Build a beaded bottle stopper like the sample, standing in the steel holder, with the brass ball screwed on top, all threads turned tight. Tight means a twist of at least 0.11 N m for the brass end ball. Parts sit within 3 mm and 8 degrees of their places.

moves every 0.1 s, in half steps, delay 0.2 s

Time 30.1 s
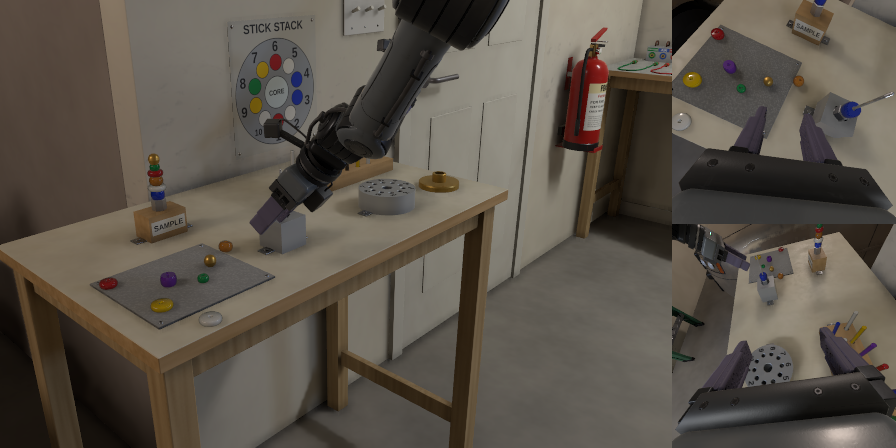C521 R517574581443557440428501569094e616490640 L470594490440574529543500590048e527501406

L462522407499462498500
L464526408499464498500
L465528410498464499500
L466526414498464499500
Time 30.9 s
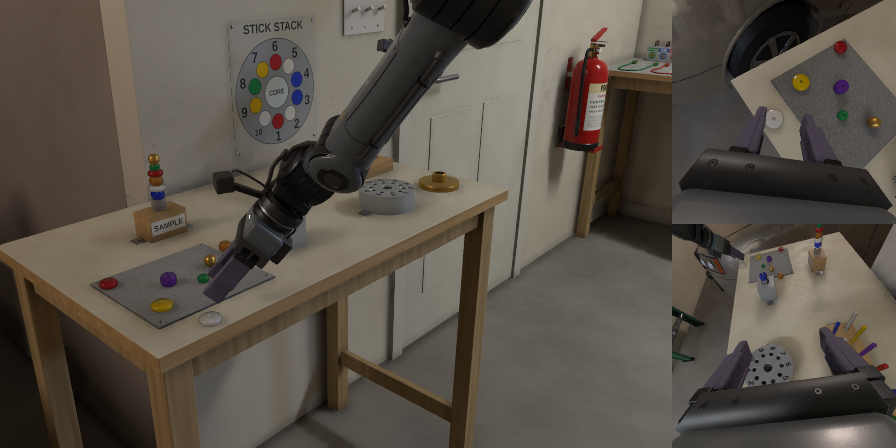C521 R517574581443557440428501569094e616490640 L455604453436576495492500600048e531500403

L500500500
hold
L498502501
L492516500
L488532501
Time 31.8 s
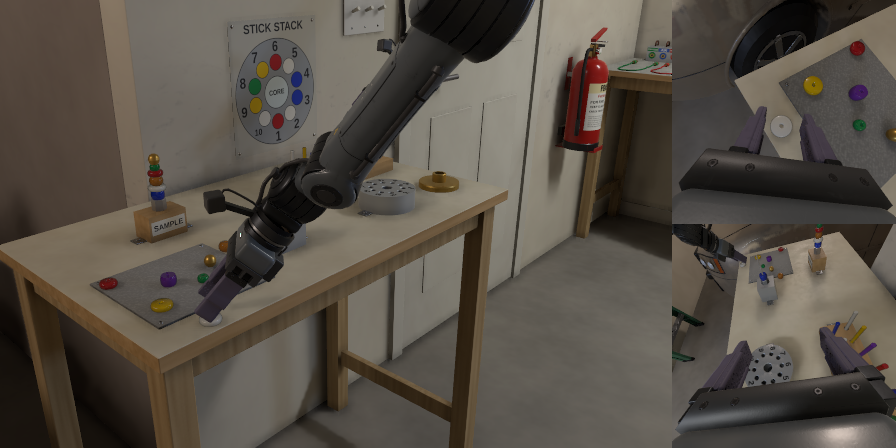C521 R517574581443557440428501569094e616490640 L452610450436576494490500599048e531504407

L499510502
L500504500
L499500498500500500476
hold
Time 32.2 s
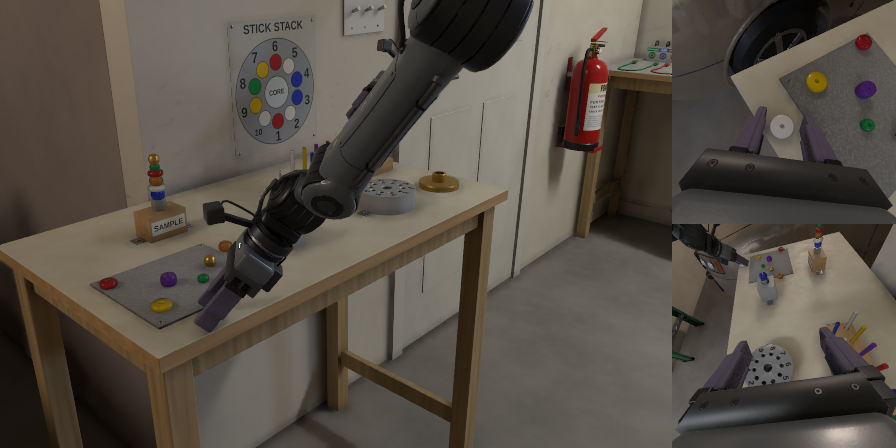C521 R517574581443557440428501569094e616490640 L452613450436576493490500599048e531507409

hold
hold
hold
hold
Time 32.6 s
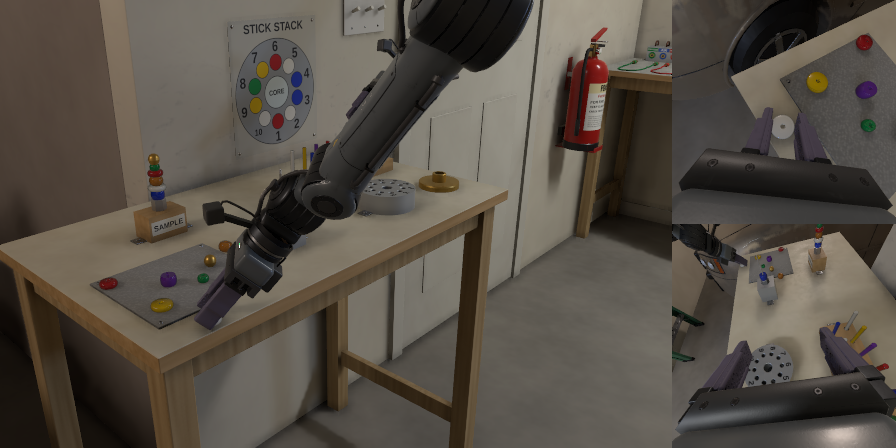C521 R517574581443557440428501569094e616490640 L452613450436576493490500599031e531506409

hold
L500500500500500500490
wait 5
L501476504
L503448512500504500500
L507432531500510500500
L516428556500518500500
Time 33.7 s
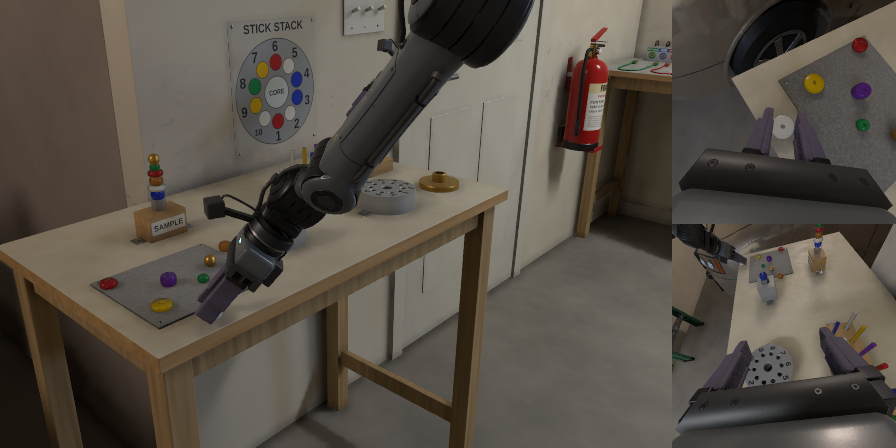C521 R517574581444557440428501569094e616490640 L452610451436576494490500599031e531505408

L521428571500520500500
L522430573500520500500
L521434571500520500500
L522438573500520500500
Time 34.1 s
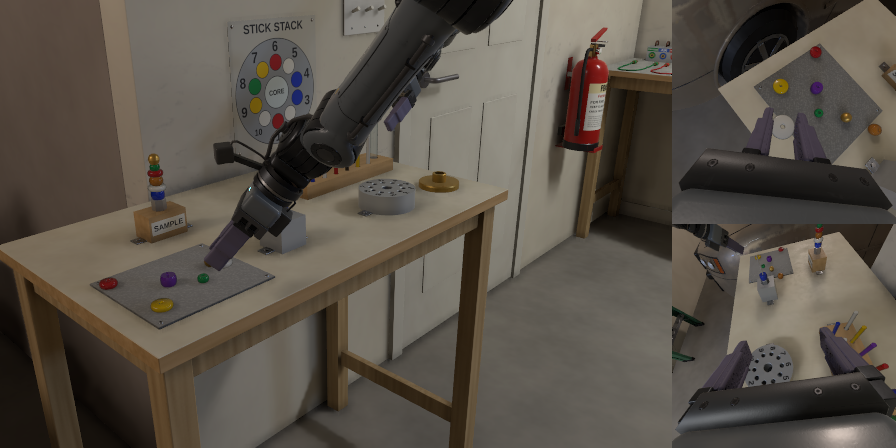C521 R517574581443557440428501569094e616490640 L456594463435576502503500600031e528497402

L523442579500520500500e494496500
L525446584500520500500
L529454590502522499500
L528464594502522499500
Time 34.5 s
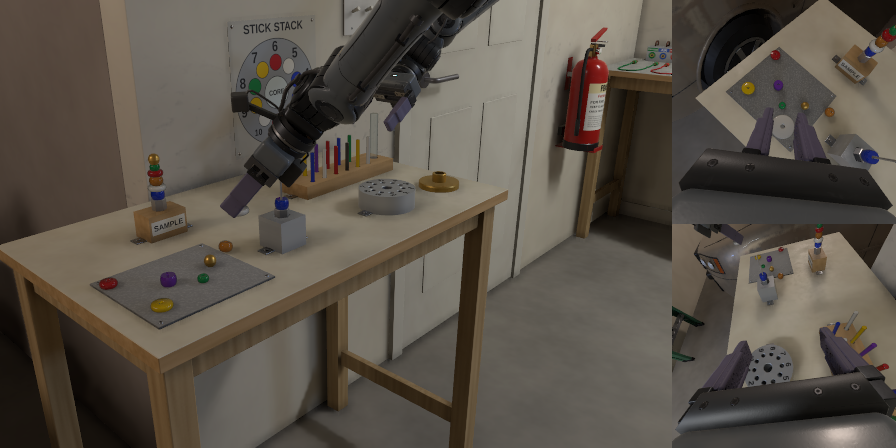C521 R517574581443557440428501569094e616490640 L461580480436576511518500598031e526493401

L528476594500520500500
L528486594500520500500
L530498595500520500500
L529506591500520500500
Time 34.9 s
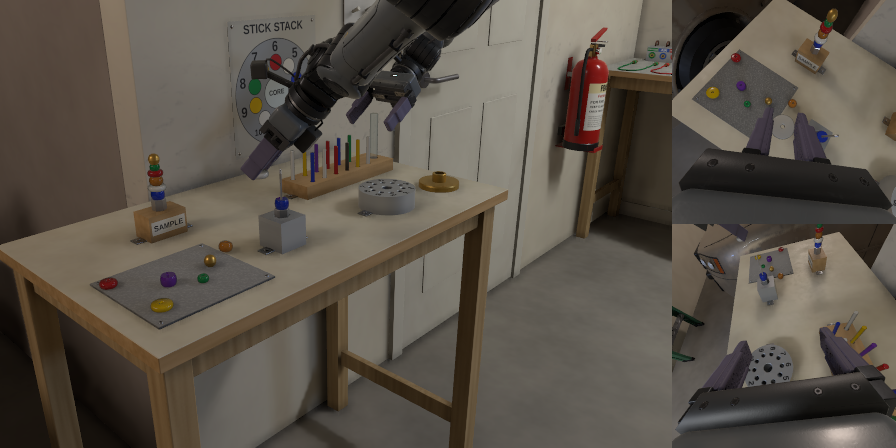C521 R517574581443557440428501569094e616490640 L467573500439576521533500594031e524499406

L524512574502516499500
L517516549502512499500
L509512524
hold
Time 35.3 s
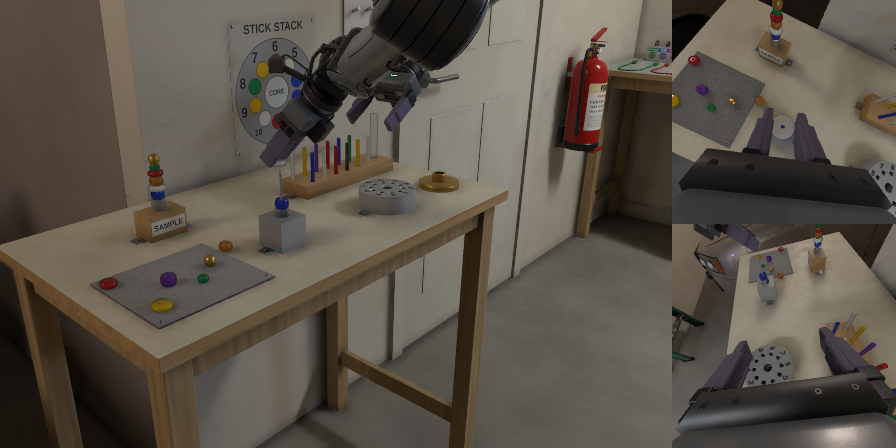C521 R517574581443557440428501569094e616490640 L472575518443576530545500589031e523507416

hold
hold
L499508498
L499516498
L500526500
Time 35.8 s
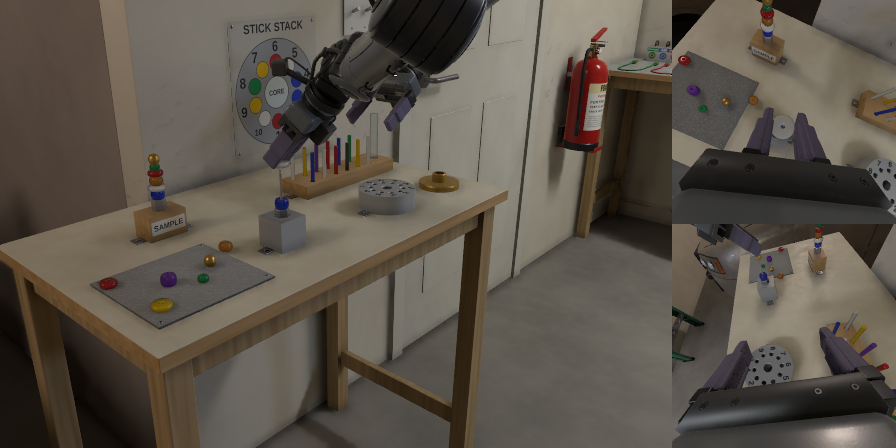C521 R517574581443557440428501569094e616490640 L473576520443576531547500588031e522509418

L500534500e510514512
L500548500
L502554499
L500544500
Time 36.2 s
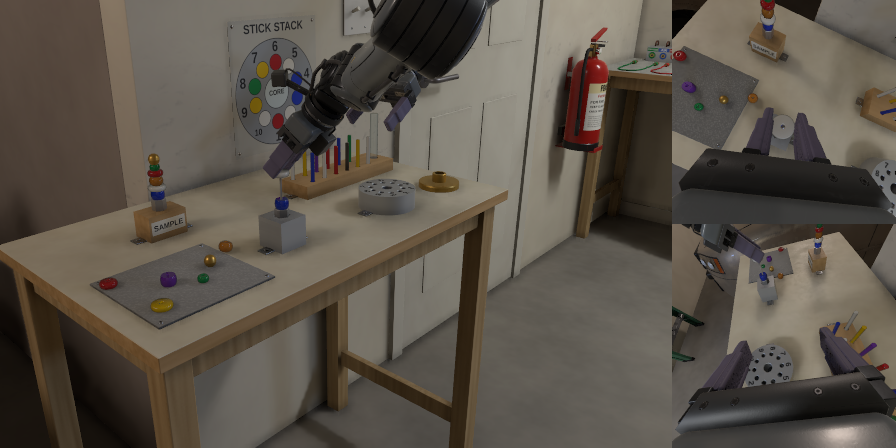C521 R517574581443557440428501569094e616490640 L473581520443576531547500588031e524510420

L499528498
L500514500
L500504500
hold
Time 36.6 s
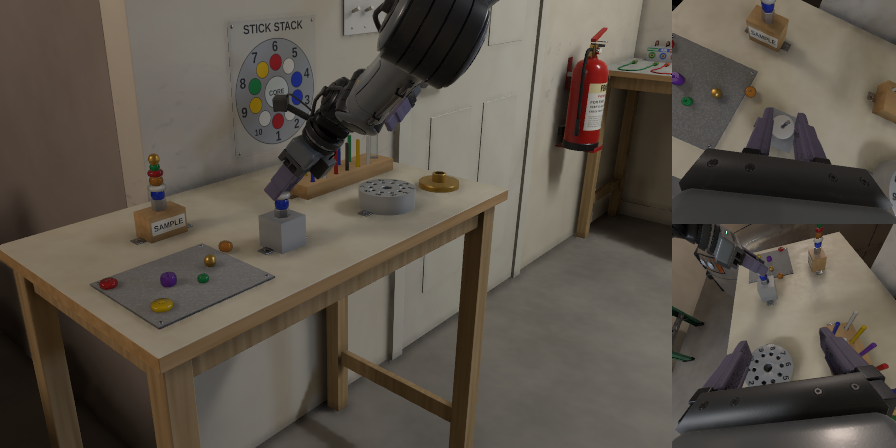C521 R517574581443557440428501569094e616490640 L473591520443576531547500588031e525513423

hold
L500502500500500500513
hold
hold
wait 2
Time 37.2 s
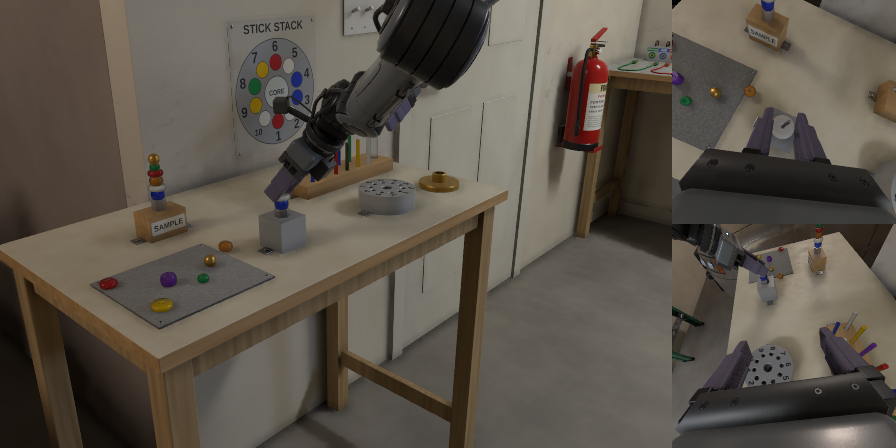C521 R517574581443557440428501569094e616490640 L473591520443576531547500588031e525513423

L500500500
hold
hold
L500472500
L494444502500504500496
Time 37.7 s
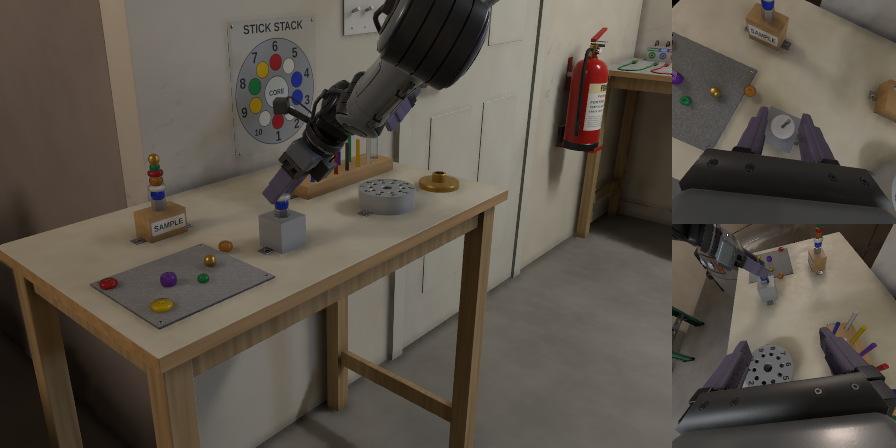C521 R517574581443557440428501569094e616490640 L473591520443576531547500588044e525513423

L468436505500512500500
L444444508500520500500
L427472501501524502500
L423506487501526502500
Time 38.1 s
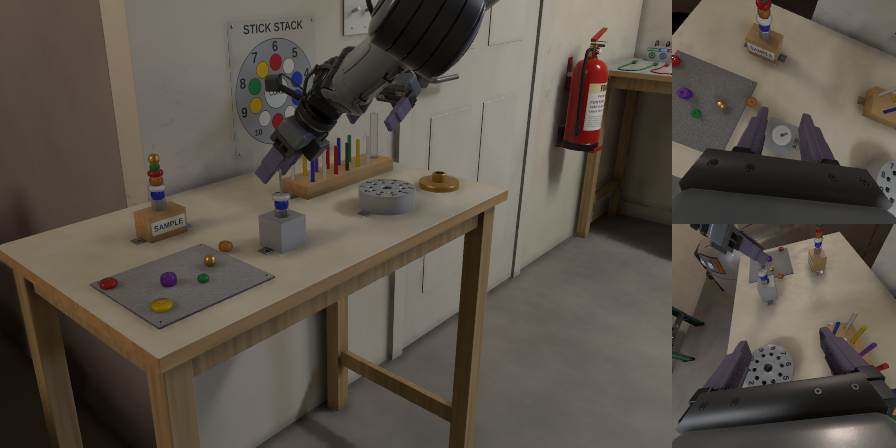C521 R517574581443557440428501569094e616490640 L469581521445576534552500585041e522510420

L440540474500526500500
L459564468500524500500
L473582466502526499500
L479588471502526501500
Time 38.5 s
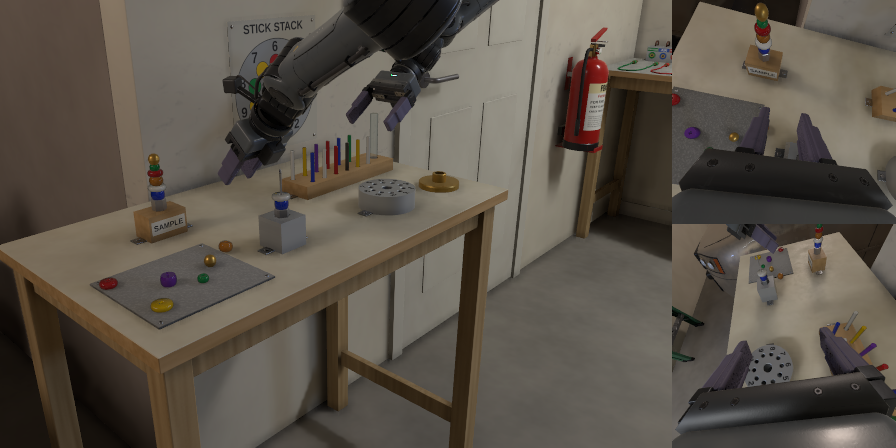C521 R516574581443557440428501569094e616490640 L454584517452576544567500574040e516505419

L486578479501522502500
L496560493501516502500
L499532498500508500500
hold
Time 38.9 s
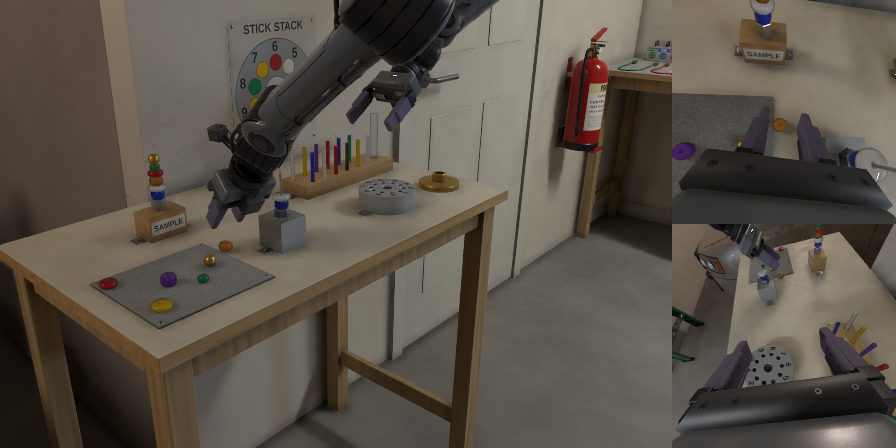C521 R517574581443557440428501569094e616490640 L450602512460575553579500561040e515507423

hold
hold
L497518505
L493532511
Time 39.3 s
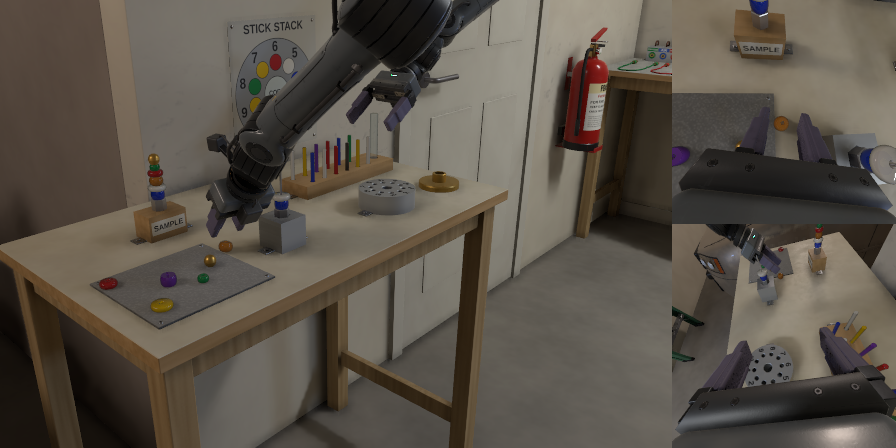C521 R517574581443557440428501569094e616490640 L450604512461575554581500559040e515508425

L495530512
L495520506
L496518501
L499518502
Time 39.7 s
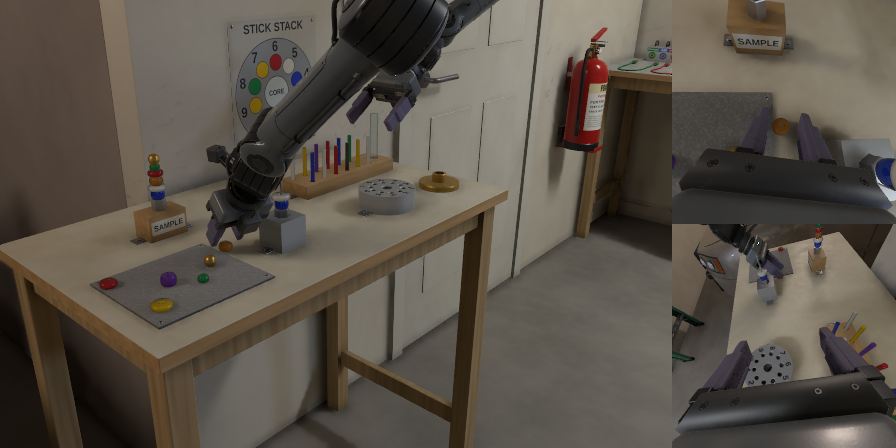C521 R517574581443557440428501569094e616490640 L449610513461575553581500559040e515510430

hold
hold
hold
L500500500500500500476
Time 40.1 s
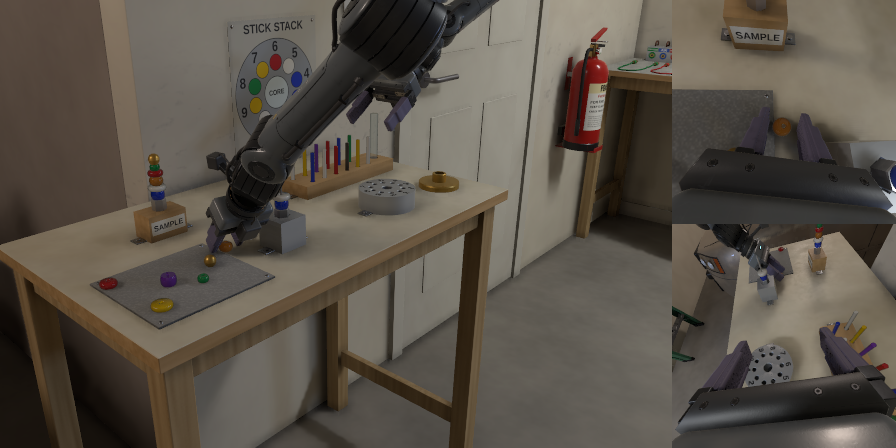C521 R517574581443557440428501569094e616490640 L449612513461575553581500559040e515512433

hold
hold
hold
hold
hold
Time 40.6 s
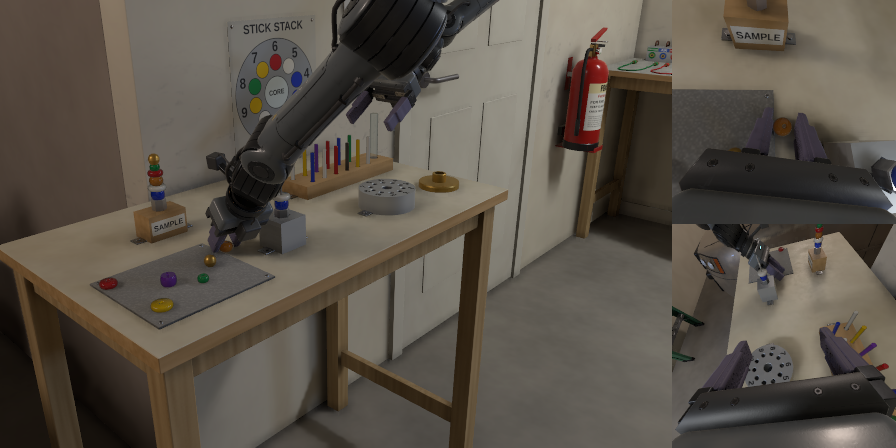C521 R517574581443557440428501569094e616490640 L449612513461575553581500559026e515512433

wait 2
L502470501e504492478
L507438502502500499500
L520416503503500497500
L536404510
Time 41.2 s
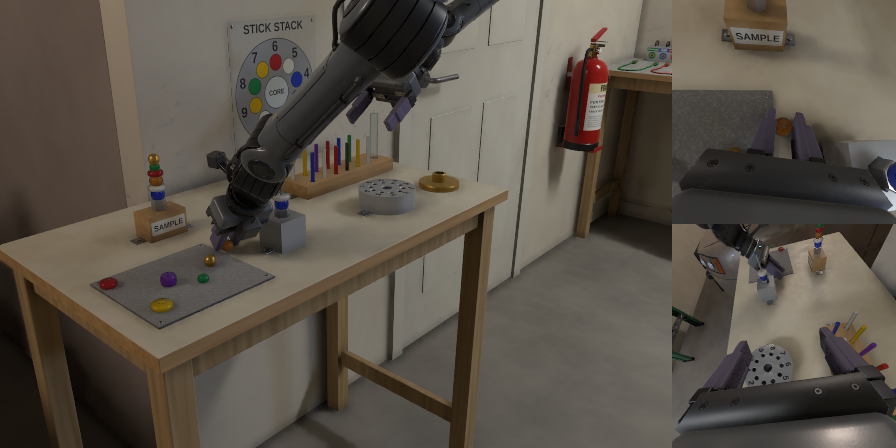C521 R517574581443557440428501569094e616490640 L449610514461575554581500559025e515511431

L546402514503500497500
L553408516505502494500
L560416518505502494500
L568428519505500496500
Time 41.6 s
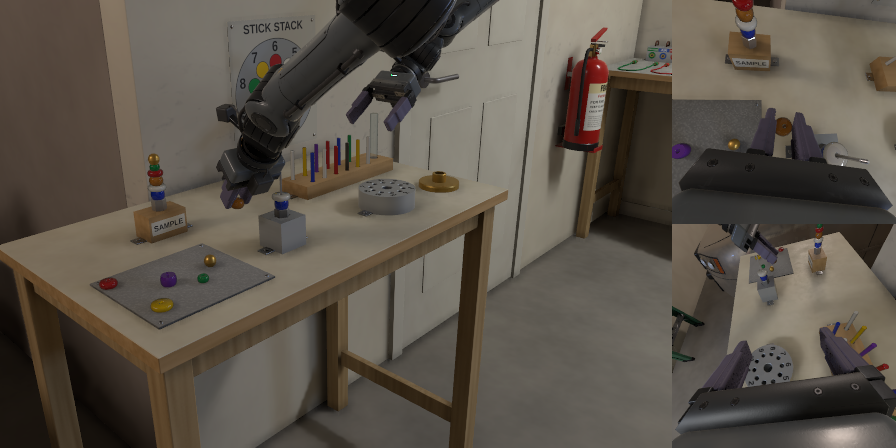C521 R517574581444557440428501569094e616490640 L456590515462575555580497559025e515503418

L564458521505500496500
L553488516
L530500510
hold
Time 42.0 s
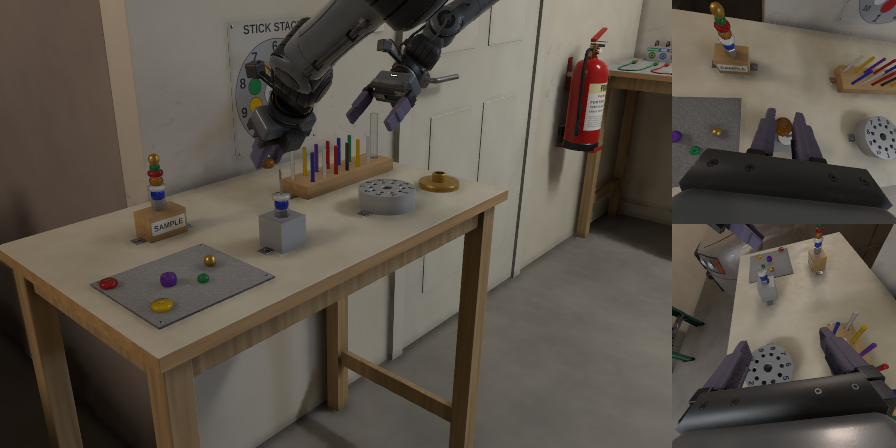C521 R517574581444557440428501569094e616490640 L470575519465574557580493559025e516497410

hold
hold
hold
hold
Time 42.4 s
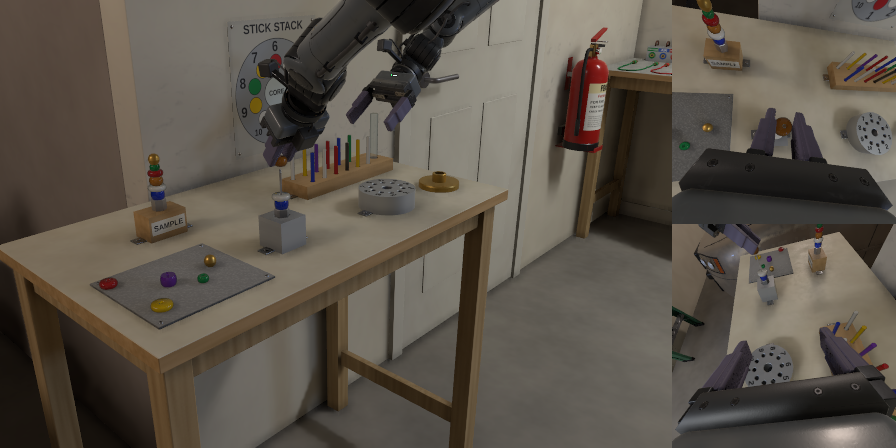C521 R517574581443557440428501569094e616490640 L474575521465574558581492559025e517498410

L500506500
L500514500
L500522500
L500530500
L500540500
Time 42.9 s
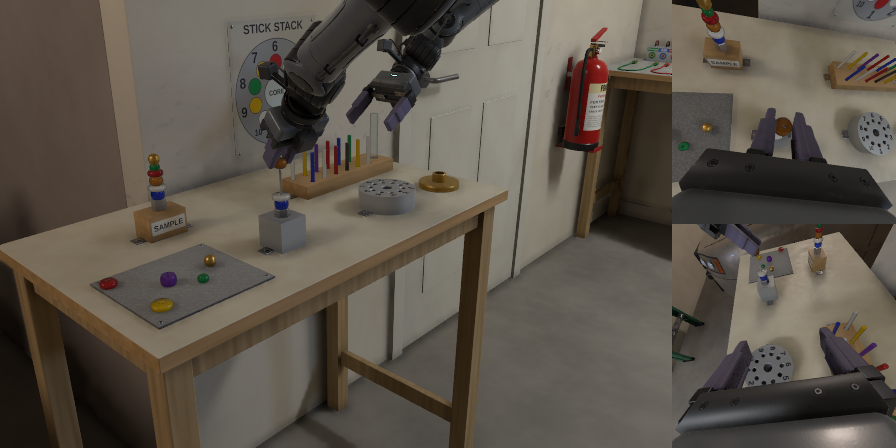C521 R517574581443557440428501569094e616490640 L474576521465574558581492559025e517498411

L500546500
L502538499
L500526500
hold
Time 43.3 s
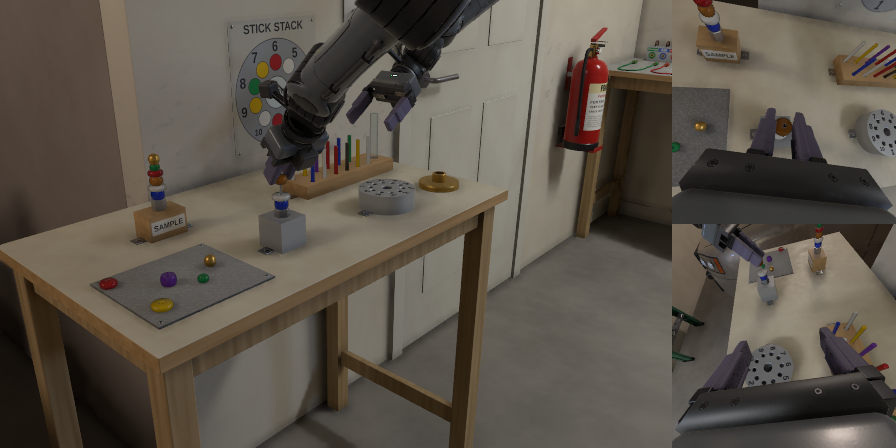C521 R517574581443557440428501569094e616490640 L474585521465574558581492558025e519502413

L500504500
hold
hold
L499502498500500500510
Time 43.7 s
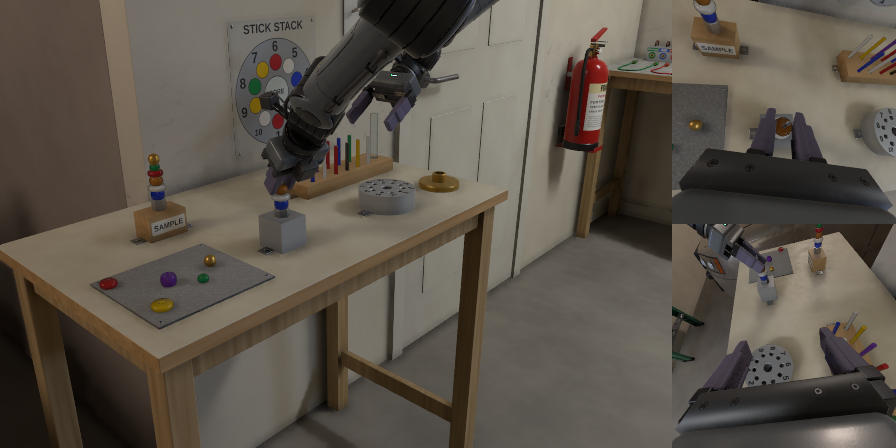C521 R517574581443557440428501569094e616490640 L474588521465574558581492559025e520504414

hold
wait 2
L500500500
L501498502
hold
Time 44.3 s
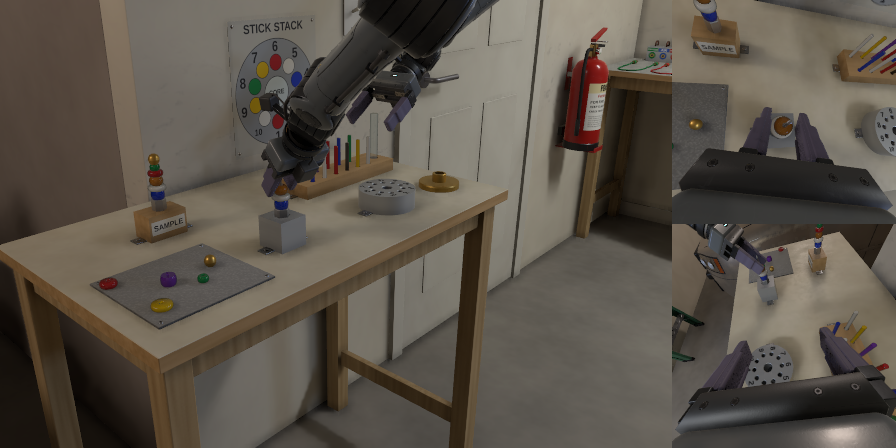C521 R517574581443557440428501569094e616490640 L474588520465574558581492559035e520504414

hold
hold
L512492478500498500500
L517486451500496500500
L491490428498486501500
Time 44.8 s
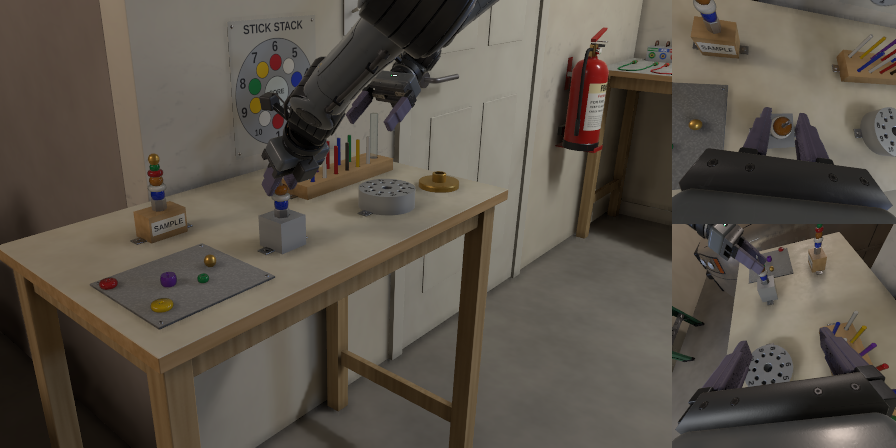C521 R517574581443557440428501569094e616490640 L474588520465573558581492559035e520504414

L457494417499474502507
L438496418501470502500e510474470
L433500422499472502500
L428504425499472502500
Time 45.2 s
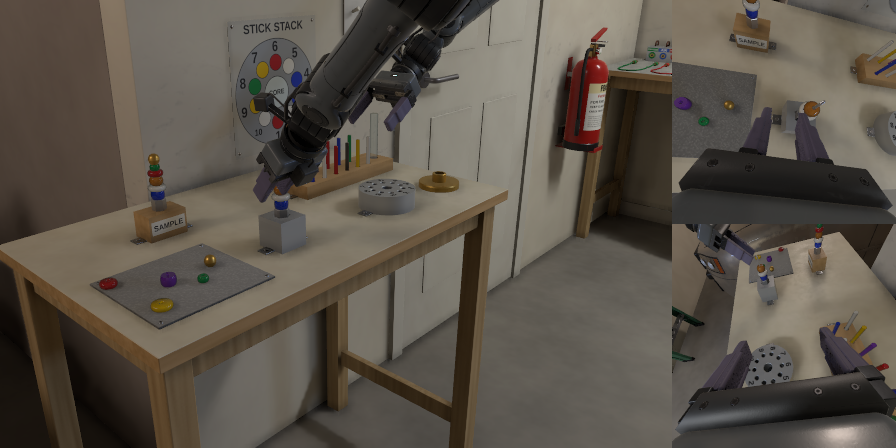C521 R517574581443557440428501569094e616490640 L471586507458574553574493567035e521496406

L419504430499470504500
L411510439497468503500
L406514449497468503500
L401518463499468502500
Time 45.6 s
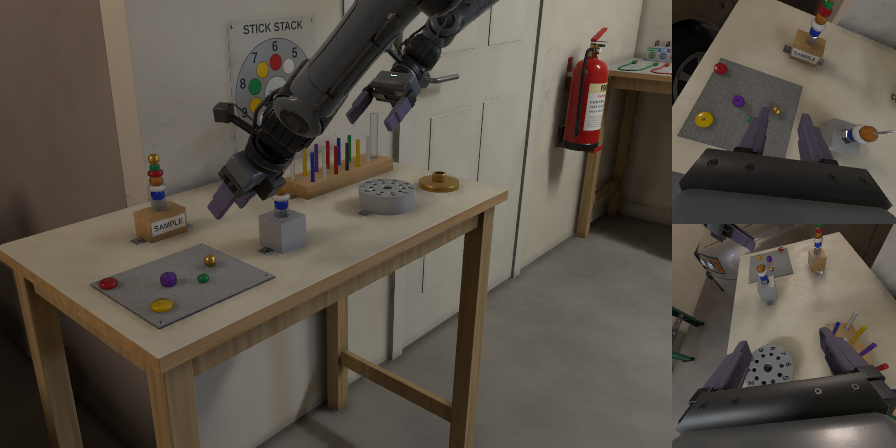C521 R517574581443557440428501569094e616490640 L453587488445573541555495583042e522493403

L399520469499468502500
L402522479496470501500
L406524484496472501500
L404530487497470503500
